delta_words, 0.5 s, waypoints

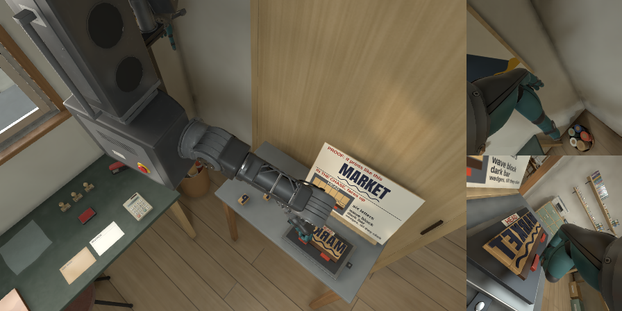R 226 1243 353, -2 93 -37, 78 -22 -59, 0, tips 21 44 80, 17 49 125, 6 43 74, -10 40 66. L -342 774 1117, 2 100 1, 51 0 -86, 96, tips 15 12 123, 21 -106 124, 4 -106 125, -13 -107 122. Base. Camera 1300, -5 84 54, 100 6 0

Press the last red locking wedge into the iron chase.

R right 67 up 9 near 61 tipaway 0t500500500i500499499m500500500r500500501 L right 0 B500500500
